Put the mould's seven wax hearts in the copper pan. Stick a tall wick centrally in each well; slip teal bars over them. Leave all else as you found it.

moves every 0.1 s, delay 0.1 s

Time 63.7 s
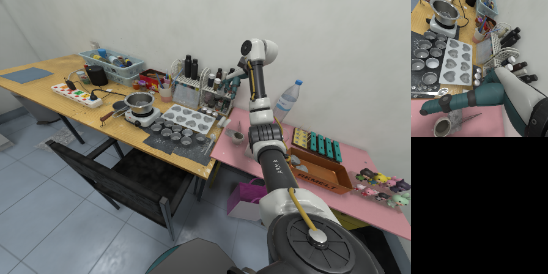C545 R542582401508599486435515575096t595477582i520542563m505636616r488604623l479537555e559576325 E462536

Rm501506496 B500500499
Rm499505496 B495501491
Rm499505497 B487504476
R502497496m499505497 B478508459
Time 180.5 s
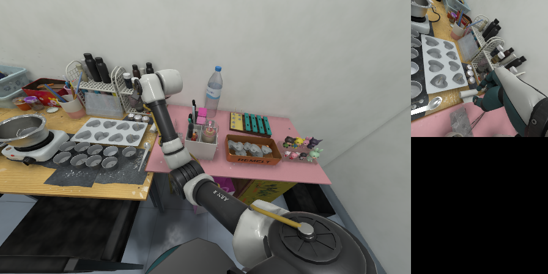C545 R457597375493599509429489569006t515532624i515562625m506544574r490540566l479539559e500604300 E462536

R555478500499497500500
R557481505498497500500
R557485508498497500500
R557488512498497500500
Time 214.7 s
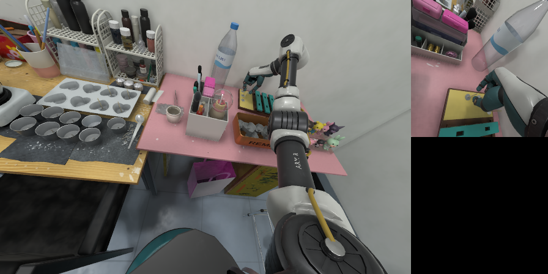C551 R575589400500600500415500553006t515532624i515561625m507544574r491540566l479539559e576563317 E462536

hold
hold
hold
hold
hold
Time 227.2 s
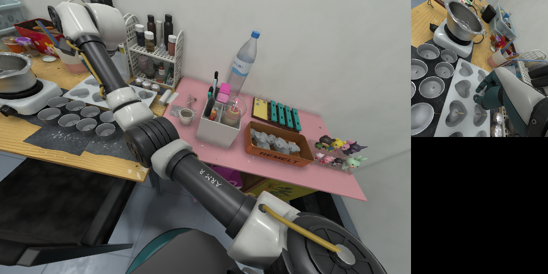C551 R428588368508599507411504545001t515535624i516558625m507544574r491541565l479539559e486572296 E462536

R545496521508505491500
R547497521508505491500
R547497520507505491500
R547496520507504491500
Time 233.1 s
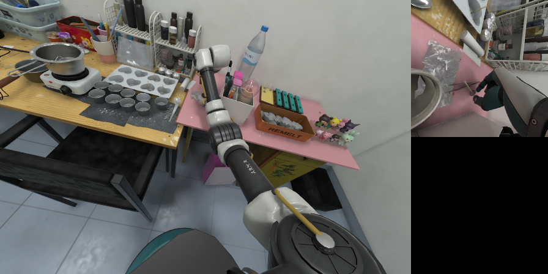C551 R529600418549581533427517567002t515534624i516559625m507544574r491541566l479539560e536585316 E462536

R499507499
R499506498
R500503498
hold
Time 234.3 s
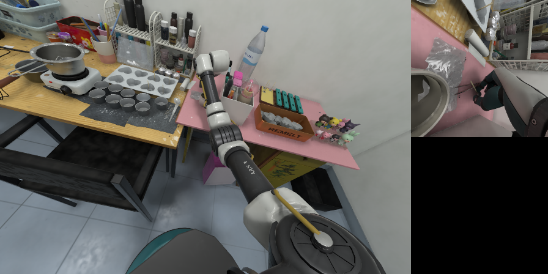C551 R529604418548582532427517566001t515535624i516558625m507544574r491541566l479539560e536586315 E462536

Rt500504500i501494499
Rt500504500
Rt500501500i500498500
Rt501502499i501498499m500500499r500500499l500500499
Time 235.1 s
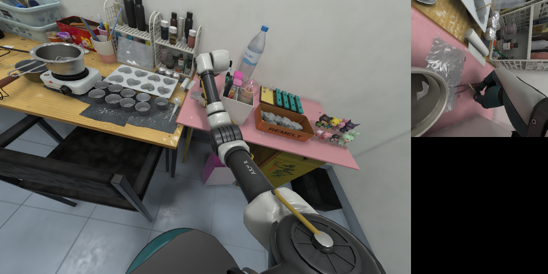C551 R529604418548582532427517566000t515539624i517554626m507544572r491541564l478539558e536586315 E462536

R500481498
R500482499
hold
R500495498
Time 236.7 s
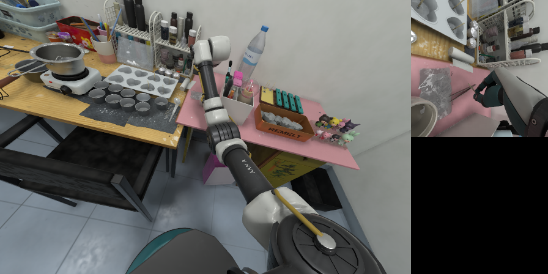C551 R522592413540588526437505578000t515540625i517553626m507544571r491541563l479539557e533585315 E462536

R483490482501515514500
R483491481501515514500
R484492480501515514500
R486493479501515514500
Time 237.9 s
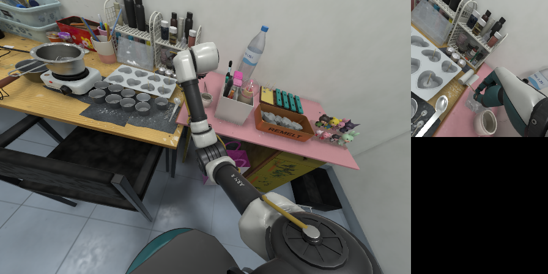C551 R504587390496598521501479598000t515540625i517553626m507544571r491541563l479539557e528601304 E462536

R495502479501515514500
R497503480501515514500
R498503481501514514500
R500504482501514514500
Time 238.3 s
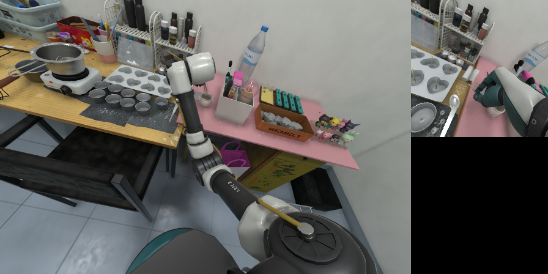C551 R502588382481595525526480595000t515540625i517553626m507544571r491541563l479539557e526607298 E462536

R502505483502515514500
R504506484502515514500
R505506485501514514500
R507506486501515514500
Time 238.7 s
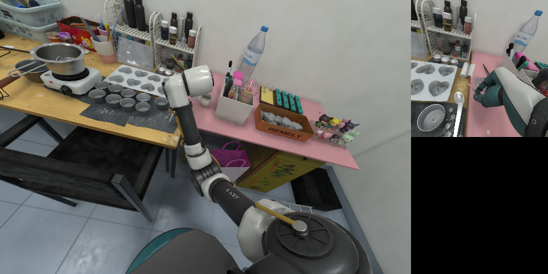C551 R502591376468589532548486587000t515540625i517553626m507544571r491541563l479539557e526613291 E462536

R509507488501515514500
R510508489501514514500
R511509491501513514500
R510509493501511511500
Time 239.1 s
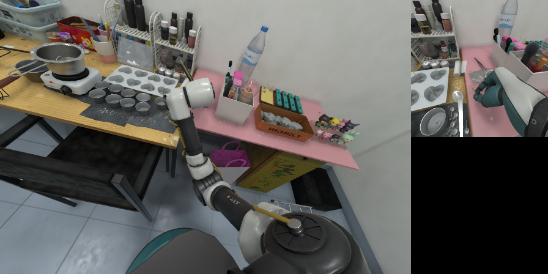C551 R505594371459581541566496575000t515540625i517553626m507544571r491541563l479539557e530618286 E462536

R508507495501508508500
R504503497500504504500
R501500498
hold
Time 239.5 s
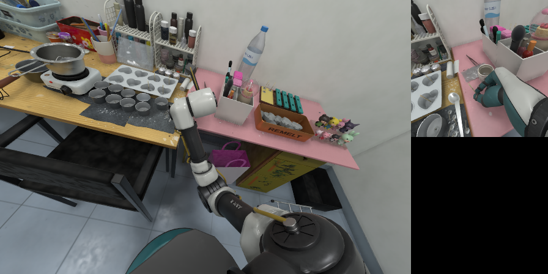C551 R508597370454575547575504566000t515540625i517553626m507544571r491541563l479539557e534621282 E462536

hold
R499503499
R499509499
R499512498
R500510498
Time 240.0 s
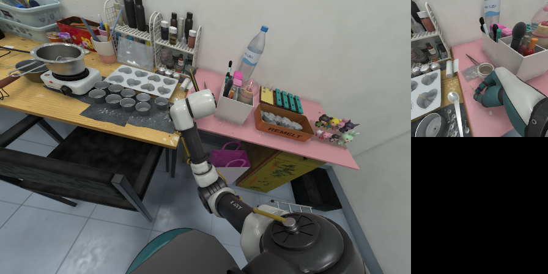C551 R508599370454576547575504566000t515540625i517553626m507544571r491541563l479539557e535621281 E462536

R500507498
R500506499
hold
hold
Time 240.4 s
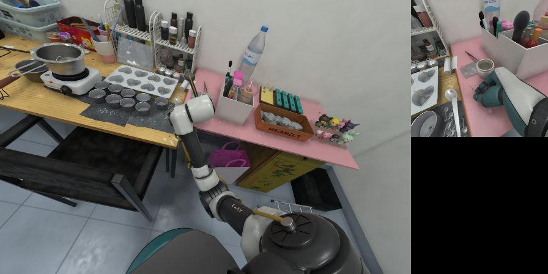C551 R508604369454575547575504566000t515540625i517553626m507544571r491541563l479539557e536623279 E462536

hold
Rt501503499i500497499m500500499
Rt500501500i500499500m500500499
Rt500499500i500501500m500500501
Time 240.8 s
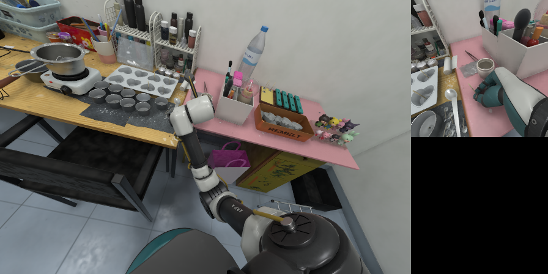C551 R508604370454575547575504566000t515540625i517553626m507544571r491541563l479539557e537623279 E462536

Rt500497500i500503500m500500501
Rt500495500i500505500
Rt500492499i499508499m500500501r500500501l500500501
Rt500495500m500500502r500500502l500500502
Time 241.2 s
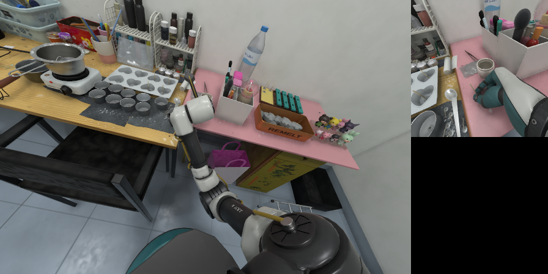C551 R508604370454575547575504566000t515537625i517556626m507544571r491541563l479539557e537623279 E462536

Ri499503500
R500497498m500500502r499500502
R503492495500501500500l500500501
R506486492
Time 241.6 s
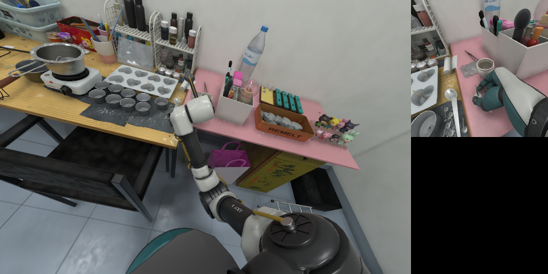C551 R508604369454576547575504566006t515532625i516562626m507544573r490541565l479539559e537623279 E462536

R508480491
R508476491
R507474492
R506476493
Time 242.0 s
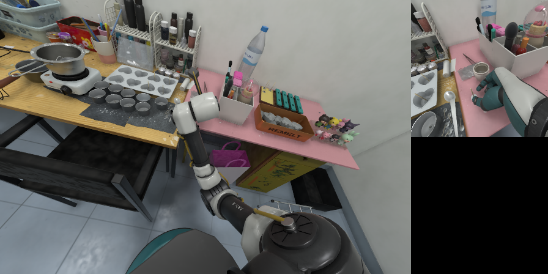C551 R510597367454575547575504566006t515532625i516562626m507544574r490541566l479539559e537622281 E462536

R503484495
hold
R500498499499500500500
R500498499
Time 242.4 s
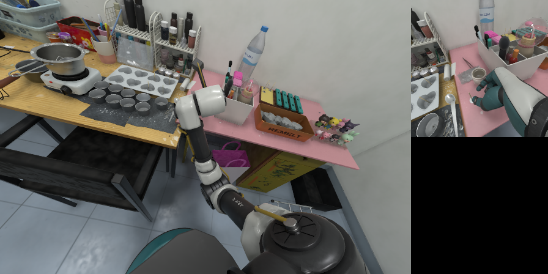C551 R512591365455576547575504566006t515532625i516562626m507544574r490541566l479539559e537620285 E462536

hold
hold
R498494496501497498500
R497490494501494495500
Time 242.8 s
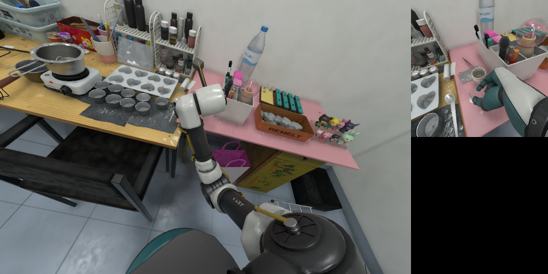C551 R512591365455576547575505566006t515532625i516562626m507544574r490541566l479539559e537619285 E462536

R496488491502489493500
R495489490502485491500
R495490490502483490500
R494490491502482489500
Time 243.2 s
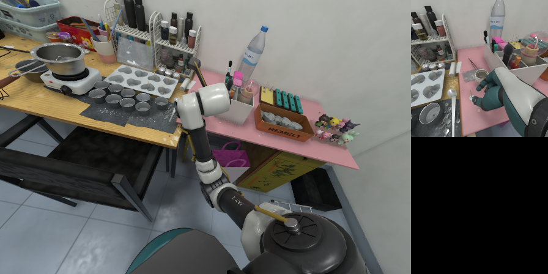C551 R510588362456580541563496577006t515532625i516562626m507544574r490541566l479539559e536619286 E462536

R495492493502482489500
R495493495502482490500
R496495498501482491500
R496495500501481491500
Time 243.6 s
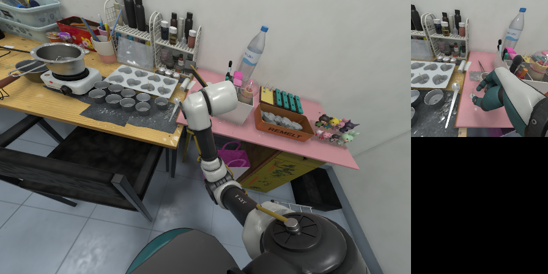C551 R509585359459585532541486590006t515532625i516562626m507544574r490541566l479539559e540618288 E462536

R497495502500481491500
R497496502500482491500
R497496504500482491500
R497497505500482491500
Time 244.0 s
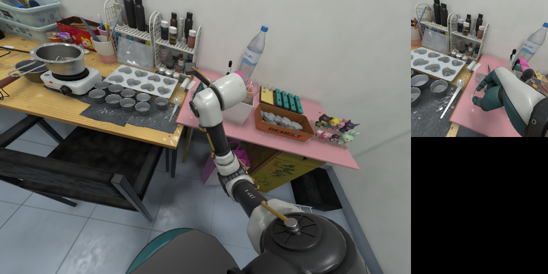C551 R508585360463590522514482597006t515532625i516562626m507544574r490541566l479539559e551614293 E462536

R497497506500481491500
R497497506500481492500
R498497506500481492500
R498498506500482492500
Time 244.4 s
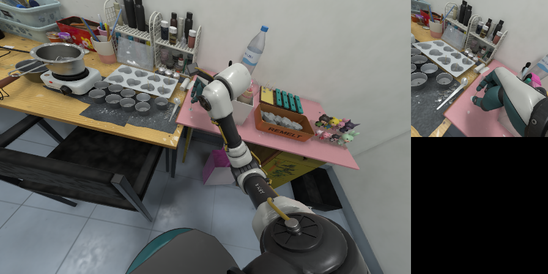C551 R507585362470595512486483598006t515532625i516562626m507544574r490541566l479539559e561607298 E462536

R498498507500481492500
R497499507500481491500
R498498507500482491500
R498499506500482491500
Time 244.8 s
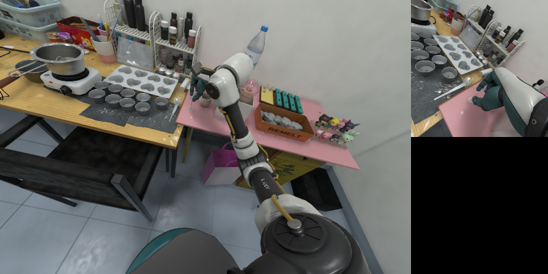C551 R506585365480598505459487590006t515532625i516562626m507544574r490541566l479539559e566601303 E462536

R499499506500481492500
R499500506500481492500
R499500506500482492500
R498500505500482492500
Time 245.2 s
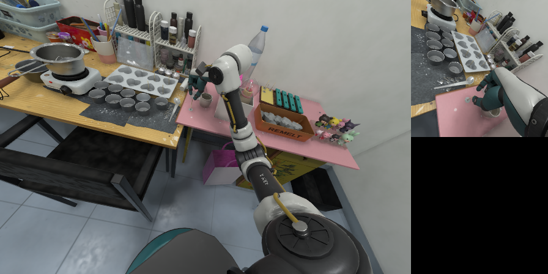C551 R507586368491600501436493577006t515532625i516562626m507544574r490541566l479539559e562597307 E462536

R498500504500486493500
R499500502500490495500
R500499501501494497500
hold
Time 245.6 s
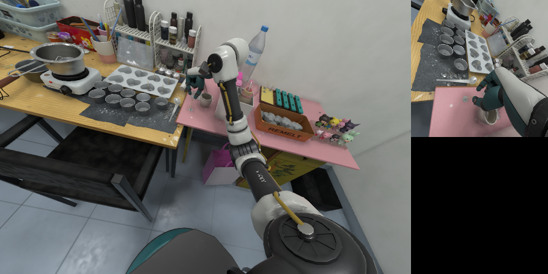C551 R506587370500600500423500563006t515532625i516562626m507544574r490541566l479539559e556595309 E462536

R500498499
hold
hold
R500505499499501500500
R500511499
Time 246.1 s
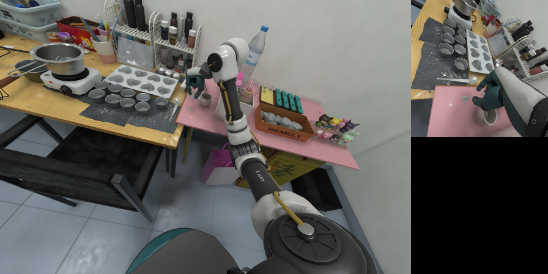C551 R507587370500600501422500563006t515532625i516562626m507544574r490541566l479539559e556595310 E462536

R500514499
R500512498
R500511498
R500510498
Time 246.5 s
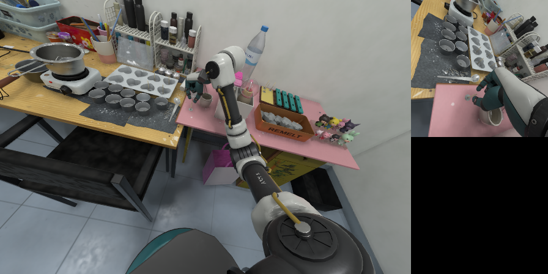C551 R507593370500600499423500563006t515532625i516562626m507544574r490541566l479539559e558598308 E462536

R500506499
hold
hold
hold
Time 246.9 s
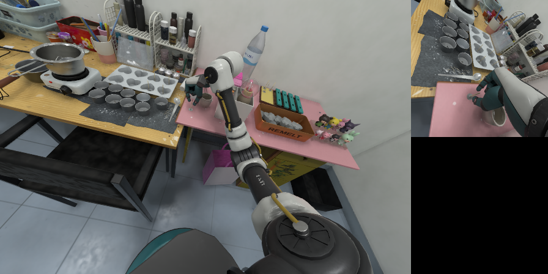C551 R507595370500600500423500563006t515532625i516562626m507544574r490541566l479539559e559599306 E462536

hold
hold
R500498500
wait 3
Rt500506500i501493500
hold
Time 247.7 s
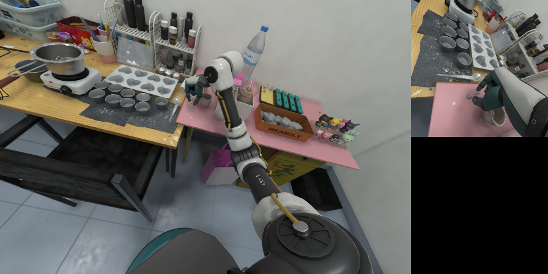C551 R507595370500600500423500563006t515532625i516562626m507544574r490541566l479539559e559599306 E462536

Rt500506500i501493500
Rt500506499i501494499
R499497499t500506499
R499495499t500503499i500495499
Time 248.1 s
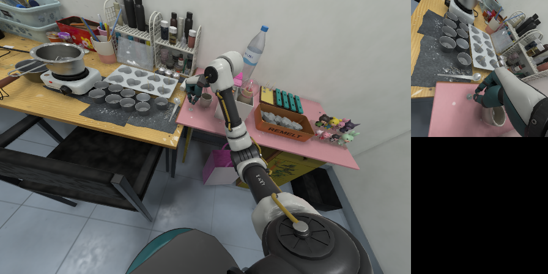C551 R507595370500600500423500563000t515539625i517554626m507544574r490541566l479539559e559599306 E462536

R500492499m500500498r500500499l500500499
R500490498m500500497r500500498l500500498
R500491498t500504499i501496499r500500497
R500494499m500500498l501500498
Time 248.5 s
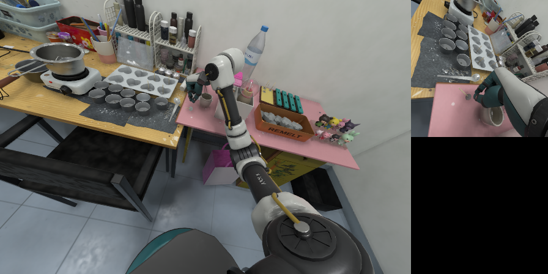C551 R507593370500600500423500563000t515539624i517552626m507544572r490540564l478539558e558598307 E462536

Rt500503499
Rt500503499i500496499
hold
hold
